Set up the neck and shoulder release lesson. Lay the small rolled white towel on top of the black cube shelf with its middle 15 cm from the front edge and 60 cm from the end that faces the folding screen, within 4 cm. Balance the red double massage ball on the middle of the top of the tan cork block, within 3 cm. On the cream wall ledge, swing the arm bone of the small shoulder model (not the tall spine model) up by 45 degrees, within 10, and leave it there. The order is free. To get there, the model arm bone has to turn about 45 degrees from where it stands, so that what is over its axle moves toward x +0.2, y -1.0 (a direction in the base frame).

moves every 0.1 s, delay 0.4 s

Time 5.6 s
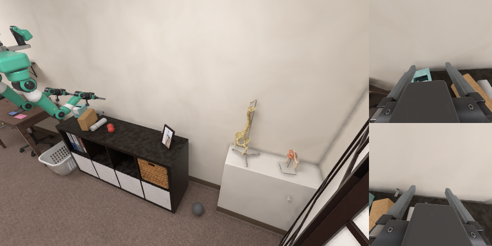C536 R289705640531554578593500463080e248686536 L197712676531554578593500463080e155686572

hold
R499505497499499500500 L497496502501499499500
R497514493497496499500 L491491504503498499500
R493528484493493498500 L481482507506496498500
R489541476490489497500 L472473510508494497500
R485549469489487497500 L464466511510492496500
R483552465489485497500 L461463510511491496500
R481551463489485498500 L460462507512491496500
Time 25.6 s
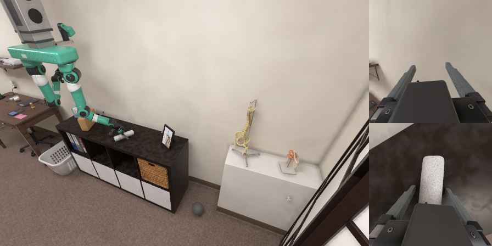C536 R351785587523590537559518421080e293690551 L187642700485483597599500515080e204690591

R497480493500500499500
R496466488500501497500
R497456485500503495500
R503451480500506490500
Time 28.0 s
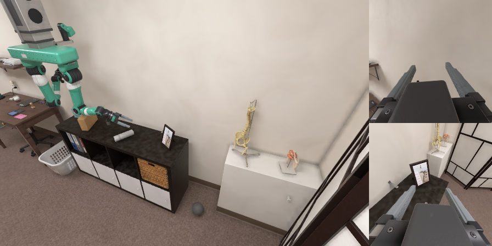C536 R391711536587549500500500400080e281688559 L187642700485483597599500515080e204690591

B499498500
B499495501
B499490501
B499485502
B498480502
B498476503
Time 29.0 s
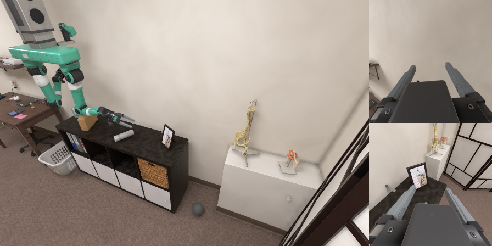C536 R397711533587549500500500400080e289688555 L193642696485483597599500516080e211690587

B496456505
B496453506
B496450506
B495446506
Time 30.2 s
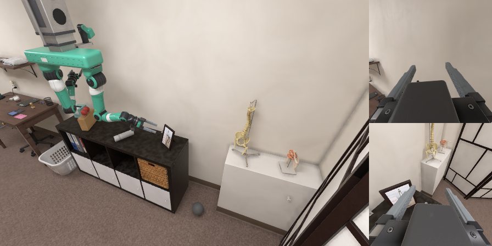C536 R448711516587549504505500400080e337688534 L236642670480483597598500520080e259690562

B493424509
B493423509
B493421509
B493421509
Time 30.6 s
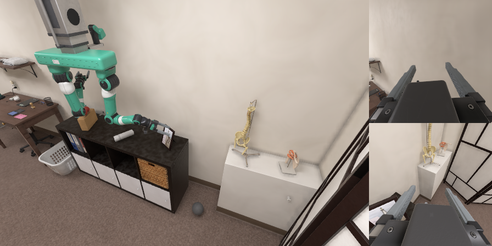C536 R479711507587549506507500400080e371688520 L263642655478483596597500522080e292690546

B493420510
B493420510
B493419510
B492420509
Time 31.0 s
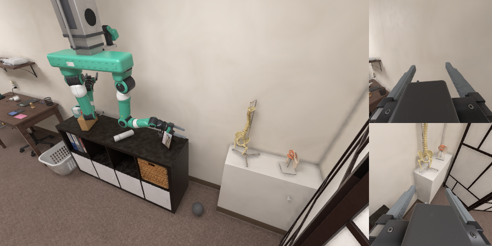C536 R509711499587549509510500401080e401688509 L290642641475483595597500525080e321690533

B492420509
B493421509
B493421509
B493423509
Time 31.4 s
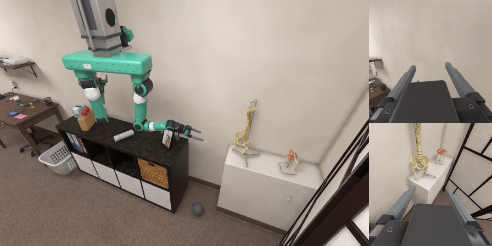C536 R541711492587549511513500401080e433688499 L317642627473483595596500528080e352690521

B493424509
B494426509
B494427509
B493429508
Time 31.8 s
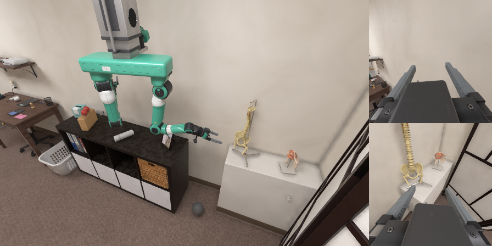C536 R568711486586549513515500401080e456688492 L342642616471483594595500530080e375690512

B493431508
B494434508
B495437507
B495440507
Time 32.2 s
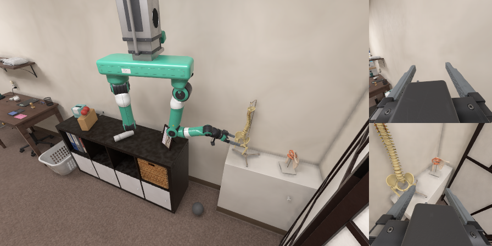C536 R601711480586549516518500402080e493688481 L371642604468483593595500533080e411690499

B494442507
B495445507
B495449506
B496453505
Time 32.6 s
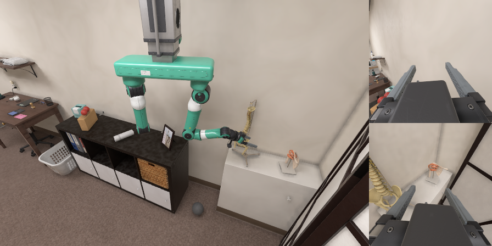C536 R627711475586549517520500402080e518688475 L395642595466483592594500535080e436690491

B496457505
B496460505
B496464504
B497468503
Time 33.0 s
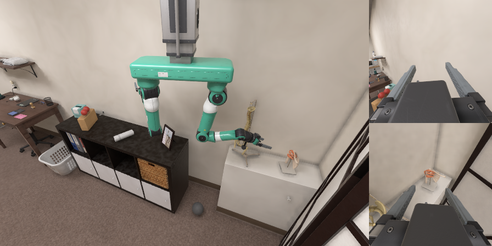C536 R649711472585549519522500402080e539688470 L414642587464483592593500536080e456690484

B500481503
B502493503
B503500503
hold
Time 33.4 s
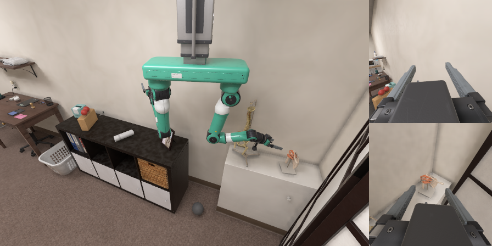C536 R664710470585549520523500403080e554688467 L428642582463483591593500538080e471690480

B501500501
hold
hold
hold
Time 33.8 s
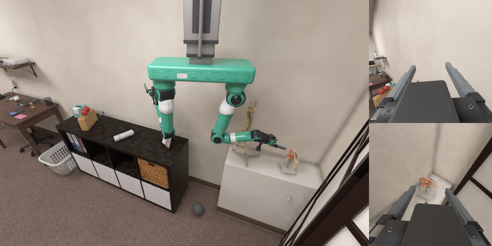C536 R667711471585549521524500403080e556688467 L430642582462483591592500538080e473690480

hold
hold
R500502500 L500502500
R500508500e500508500 L500508500e500508500
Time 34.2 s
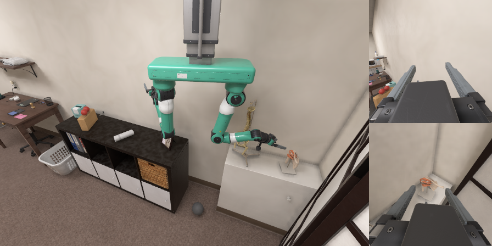C536 R668711472585549521524500403080e556688468 L430642582462483591592500538080e473690480

R500515500e500515500 L500515500e500515500
R500523500e500523500 L500522500e500523500
R500527500e500525500 L500527500e501525498
R500530500e499526500 L500530500e501526497
R500530500e499526500 L500531500e501526497
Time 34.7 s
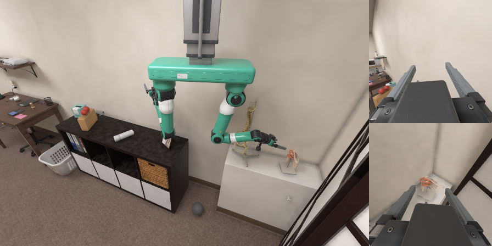C536 R668713472585549521524500403080e556690468 L430645582462483591592500538080e473692480

R500527500e500526500 L500527500e500526499
R500526500e500526500 L500526500e500526500
R500525500e500526500 L500525500e500526500
R500525500e500526500 L500525500e500526500
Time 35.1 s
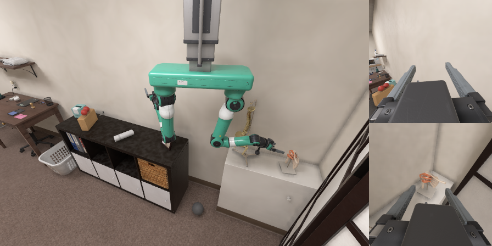C536 R668723472585549521524500403080e555699468 L430655582462483591592500538080e473701479

R500525500e500526500 L500525500e500526500
R500526500e500526500 L500526500e500526500
R500526500e500526500 L500525500e500526500
R500525500e500526500 L500525500e500526500
